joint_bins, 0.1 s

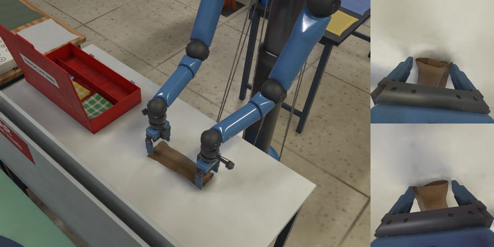R joints -12 22 60 0 -83 -81, 552 -119 29, -1 0 -100, -100 -4 1, 94. L joints -9 19 66 0 -85 -78, 538 141 30, 0 0 -100, 100 4 0, 94. Torso joints 827. Base. Camera 1305 679 1305, -52 -45 -72, -67 74 3

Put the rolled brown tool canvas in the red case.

128 129 123 128 131 128 254 128 129 124 128 131 128 255 128 128 128 128
